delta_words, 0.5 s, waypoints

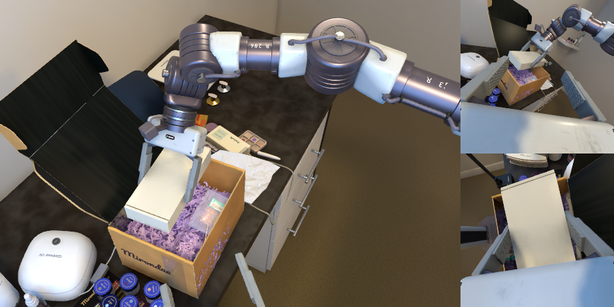R -130 678 500, -22 82 -53, -92 0 38, 93. L -35 564 256, -31 7 95, 93 -21 31, 104. Camera 890, 0 75 66, 100 0 0

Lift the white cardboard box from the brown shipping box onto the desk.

R right 73 up 8 away 104 cw 21 tipright 1 close 4 L right 1 away 2 tipaway 0
